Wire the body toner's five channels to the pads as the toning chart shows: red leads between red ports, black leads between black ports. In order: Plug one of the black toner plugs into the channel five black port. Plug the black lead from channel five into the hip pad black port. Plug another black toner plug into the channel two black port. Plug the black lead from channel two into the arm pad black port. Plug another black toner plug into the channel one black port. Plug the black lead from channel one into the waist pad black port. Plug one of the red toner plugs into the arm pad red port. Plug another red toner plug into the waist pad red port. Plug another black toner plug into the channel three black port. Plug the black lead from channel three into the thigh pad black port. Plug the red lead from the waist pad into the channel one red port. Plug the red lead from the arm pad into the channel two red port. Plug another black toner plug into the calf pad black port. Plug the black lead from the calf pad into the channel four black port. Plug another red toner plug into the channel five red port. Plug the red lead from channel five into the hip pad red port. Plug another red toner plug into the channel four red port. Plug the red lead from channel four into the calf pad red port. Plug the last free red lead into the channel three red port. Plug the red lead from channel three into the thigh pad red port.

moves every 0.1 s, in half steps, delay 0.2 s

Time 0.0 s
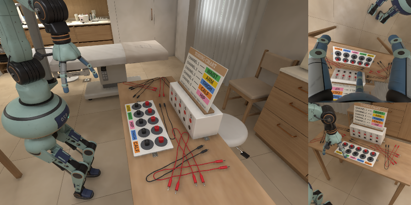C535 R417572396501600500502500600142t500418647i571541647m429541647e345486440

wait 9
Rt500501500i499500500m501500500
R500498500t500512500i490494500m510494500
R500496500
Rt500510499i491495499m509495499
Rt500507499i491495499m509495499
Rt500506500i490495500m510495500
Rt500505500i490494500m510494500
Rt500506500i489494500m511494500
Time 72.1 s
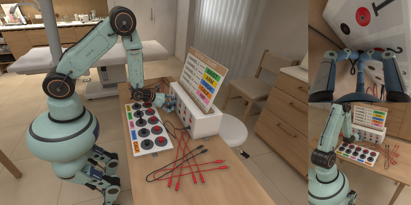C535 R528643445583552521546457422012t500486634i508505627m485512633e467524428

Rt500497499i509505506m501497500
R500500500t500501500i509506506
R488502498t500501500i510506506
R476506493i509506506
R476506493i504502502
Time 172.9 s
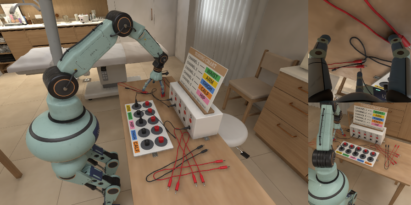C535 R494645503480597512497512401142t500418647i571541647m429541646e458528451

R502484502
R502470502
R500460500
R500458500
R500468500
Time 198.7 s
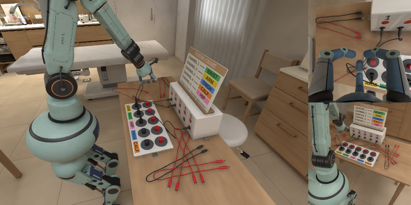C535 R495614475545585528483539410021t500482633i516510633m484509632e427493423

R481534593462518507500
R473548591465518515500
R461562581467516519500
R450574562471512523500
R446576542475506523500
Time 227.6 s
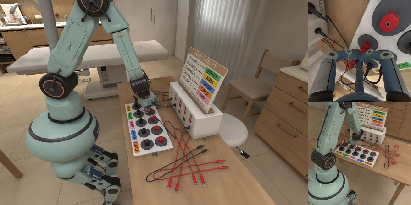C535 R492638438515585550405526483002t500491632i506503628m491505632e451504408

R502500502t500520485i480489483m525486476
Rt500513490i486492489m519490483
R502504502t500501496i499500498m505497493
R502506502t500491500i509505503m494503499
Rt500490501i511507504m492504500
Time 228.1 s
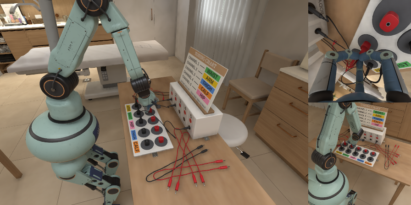C535 R492638438514586549405526483001t500491632i506503629m491505633e451504408

R498496494t500490501i512507505m492505501
R495488484t500496500i510506505m496503501
R495486484t500499500i502501501m499501500
R496490490t500501500
R498494494i498499499
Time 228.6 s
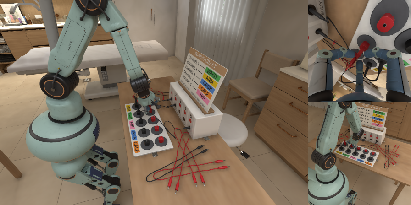C535 R492637436514586549405526483024t500480632i518511633m483510632e449503407

Rt500501500
hold
hold
R496492490
R497476480500502498500
R507440484499510486500
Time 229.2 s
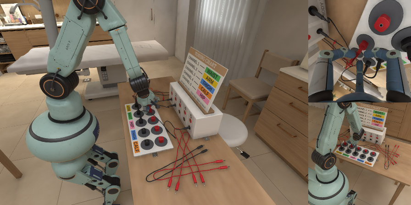C535 R491636435514586549405526483022t500481632i517510632m483510632e447502407

R518412499495518474500
R525414531485522469500
R530428561477528473500
R517452577482538487500
R499472582492548498500
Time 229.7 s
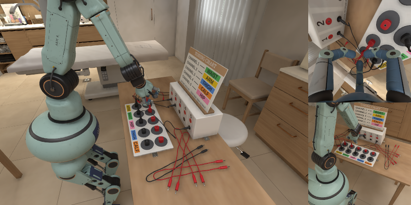C535 R496617436537585539410542493022t500481632i516510632m483510632e424490410

R487484580500552502500
R479490577506556504500
R475494573512556504500
R474494565514556507500
R472496555516556509500
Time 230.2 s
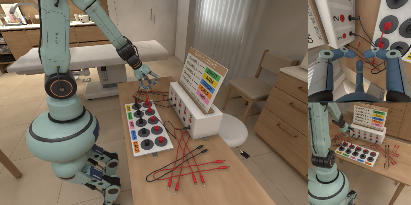C535 R493611460550586514418541540022t500481632i516510632m483510632e420490416

R476496547518552511500
R478498541520554511500
R479500537518554513500
R477500535517554515500
R477502533517552515500
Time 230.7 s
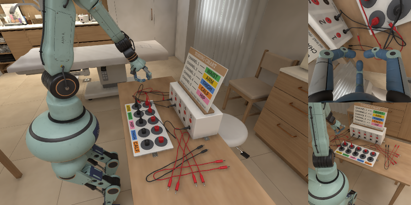C535 R487610471546588504444526579022t500481632i516510632m483510632e421491423

R475504533515552515500
R471508535515552519500
R465516539515550521500
R456528540513552523500
R446546544509550524500
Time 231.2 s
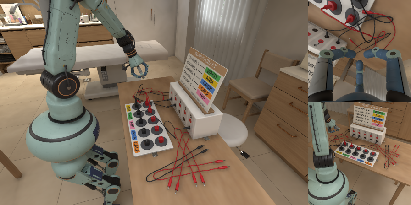C535 R479611481532595498488506599022t500481632i516510632m483510632e424494430

R442564542505548528500
R445582534503550528500
R455590522503550524500
R470580511507542516500
R484562503512534508500
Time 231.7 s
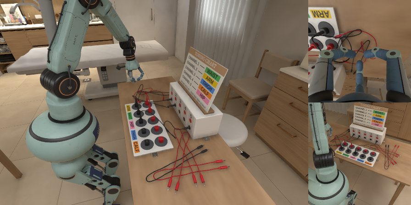C535 R464628492507600494535503593022t500481632i516510632m483510632e432503445

R492538498510522504500
R496520498506510502500
R500508500504504500500
hold
hold
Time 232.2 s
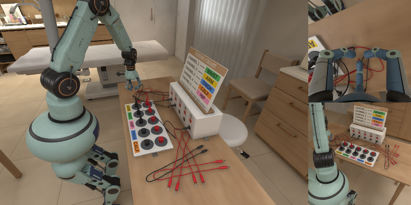C535 R460640493500600500556500583022t500481632i516510632m483510632e435507449

hold
R498516504
R496530506
R496536506
R496534506
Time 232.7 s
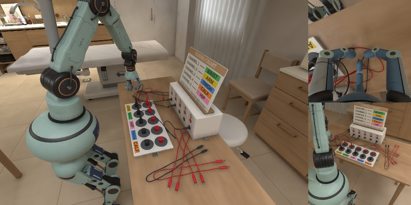C535 R460643493500600500556500583022t500481632i516510632m483510632e437509451

R498530504
R500528502
R500524500
R498518500
R500510500
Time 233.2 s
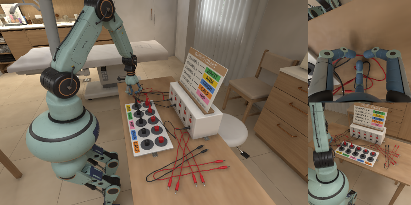C535 R459652495500600500556500583022t500481632i516510632m483510632e439514455

R500504500
hold
Rt500504500i496498500m504498500
hold
Rt500504500i496498500m504498500
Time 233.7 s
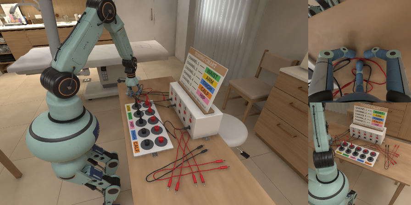C535 R459654495500600500556500583020t500482632i516509632m484509632e440515456

Rt500504500i496497500m504498500
Rt500504500i496497500m504498500
Rt500504500i496497500m504497500
Rt500504500i496498500m504497500
Rt500504500i496498500m504497500
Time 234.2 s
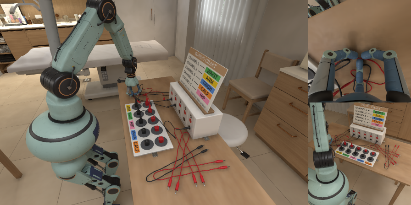C535 R459654495500600500556500583007t500489632i510506632m490506632e440515456

Rt500504500i496498500m504498500
Rt500505500i496498500m504497500
Rt500501499i495497499m505497499
Rt500502499i498499499m501499499
Rt500505496i494497495m506496495
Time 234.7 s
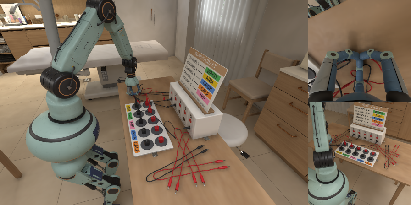C535 R459653495500600501556500583000t500492634i507504634m493505634e440515456

Rt500509494i490495492m510494492
R496504500t500511493i487493490m513493490
R482502505t500510493i487493490
R464502513
R455502516
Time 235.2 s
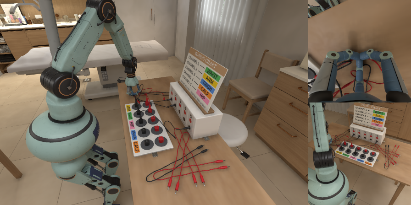C535 R458653495500600501556500583000t500493633i507504634m493504634e439515456

R455502518
R463502529
R471502539
R476504543
R476504543
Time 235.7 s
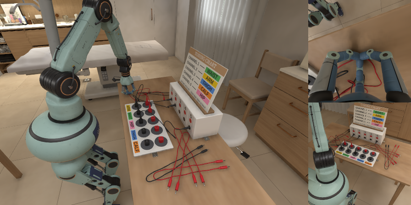C535 R448653501500600500556500583000t500493633i506504634m493504634e434515461

R476502545
R476504545
R476504543
R476504543
R478504543
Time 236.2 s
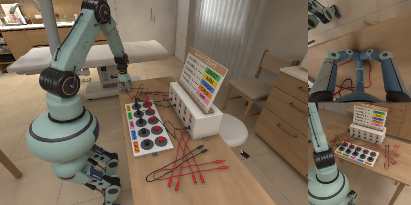C535 R441653514500600500556500583000t500493633i506504634m493504634e429518467

R478504541t500509493i488493490
R487504526t500504495i493496493m507495493
R496504510t500495498i502501497m498501497
Rt500490499i509505499m492504499
Rt500489501i510506500m491506500
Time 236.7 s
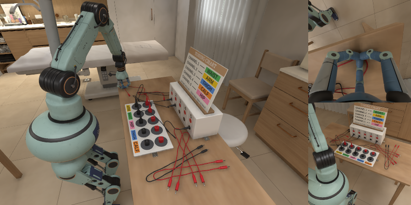C535 R437653522500600500556500583000t500492632i507503632m492504632e427521471

hold
Rt500495501m495503501
Ri501501501m497502501
R500498500
R500490500m498501501
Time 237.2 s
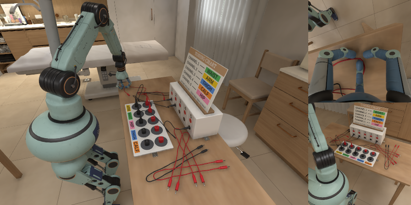C535 R437654522500600501556500583021t500481632i516509632m484509632e427521471

R500476500t500501500m500500501
R500448500m501499500
R500430500t500502500m502499500
R500452500
R500486500
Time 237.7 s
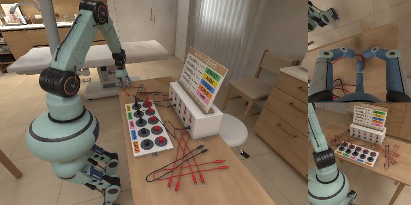C535 R437645522500600501556500583023t500481633i516509633m483510633e425515465

hold
hold
R536470487504524494500
R571442475510548490500
R583438469512556490500
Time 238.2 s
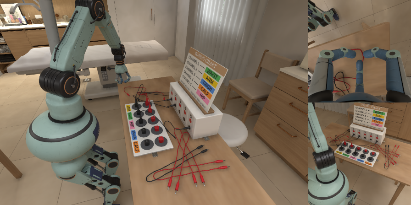C535 R438641521500600501558499582021t500482633i516509633m484509633e425512462

R583448469510558490500
R581460471510558490500
R581468473510558490500
R581476471510558490500
R579482471510558490500
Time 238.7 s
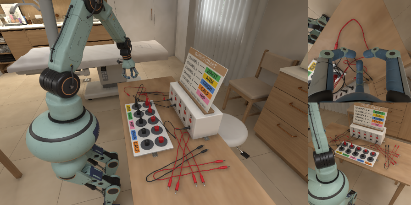C535 R461626513512599509591486539021t500482633i516509633m484509633e429504449

R579488469510558492500
R581490467510558492500
R585496465510558492500
R585500465510558492500
R585506463510558492500
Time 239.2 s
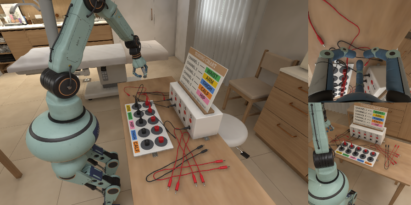C535 R484622504523597509596478483021t500482633i516509633m484509633e434504444

R587512461512558492500
R588518459512558492500
R588526459512558492500
R585542463510556492500
R583558467510552494500
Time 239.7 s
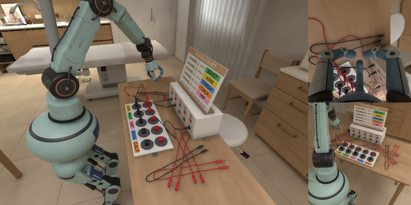C535 R508625493532594504571478433021t500482633i516509633m484509633e444509443

R567562478506538496500
R548558488504526496500
R528540495502514498500
R512522498
hold
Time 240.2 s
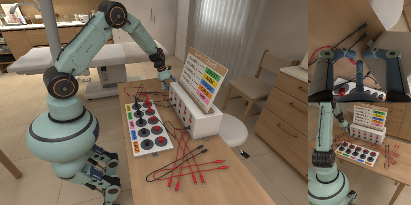C535 R527640486536593497540482410021t500482633i516509633m484509633e456522447

R500502502500500498500
R500500502
hold
R504502500
R520514509500502500500
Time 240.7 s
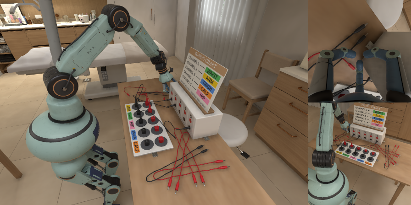C535 R527641486536593497539482410021t500482633i516509633m484509633e456523447

R533528515500504500500
R535534517500506500500
R528532513500506500500
R518530509
R512528504
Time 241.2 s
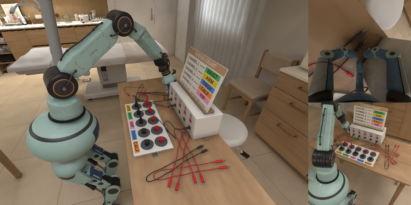C535 R534647489536593496536482408021t500482633i516509633m484509633e461532451

R508522502
R502518502
R500512502500502500500
hold
hold
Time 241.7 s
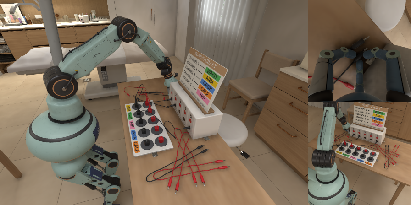C535 R536652490536593496535482408020t500482632i516510631m484510633e463536452

Rt500499501
Ri500499502m499499500
Rt500504501i497498502m504497500
Rt500504500
Rt500505500i497498501m504497500
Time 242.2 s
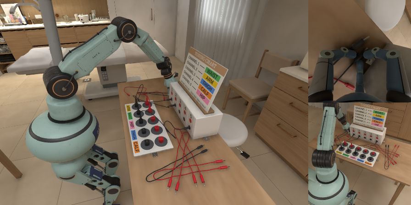C535 R536652490536593496535482408019t500483633i516510631m485509633e463536452

Rt500504500i497498501m499500500
R498512498t500504500i496499501
Rt500499500
Rt500501498i498500500m504498498
Rt500503497i496498498m507496496
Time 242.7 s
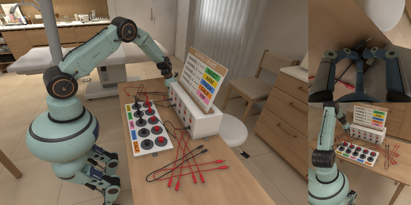C535 R536652490537593496535482408014t500488633i515508631m486508633e463536452

R496508498t500505497i494497497m508495495
R492498498
R488482498
R484466497i498500500
R480456499t500503498i501501502m503496498
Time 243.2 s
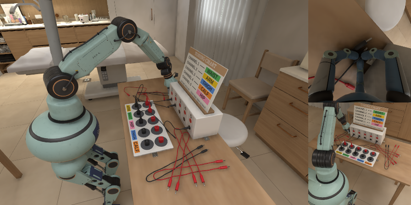C535 R535652490536593495535482408009t500489632i511505628m489508632e462534452

R478450499
R478454499
R486474497
hold
hold
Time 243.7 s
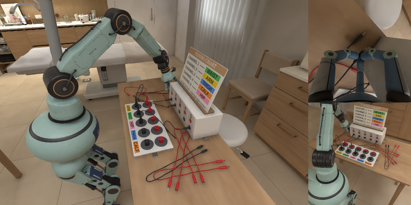C535 R530640490536593495535482408009t500489632i511506629m489508632e457525449

hold
hold
R468464495504484498500
R436428488508468496500
R425416473514464493500i499500500m504496497
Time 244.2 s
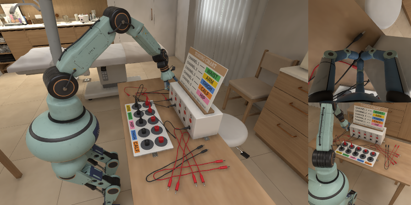C535 R529639489536593496536482409009t500488632i511506630m489508632e455521447

R430422457520464491500i499499499
R442432438527474487500t500504498i498499499m505495497
R455444426533484485500t500504497m505495496
R470468435526494489500
R488486448514500489500
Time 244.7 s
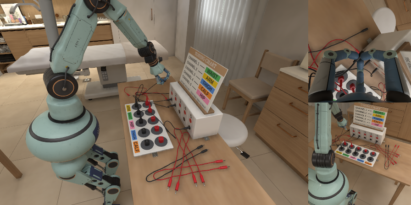C535 R512618479544587524560492420008t500488633i510505629m490508632e436498426

R496494456510502488500t500504498i501501501m504496497
R496494456510504488500t500503498m503496497
R498496450510504488500
R507506426507504480500
R516518405503506474500
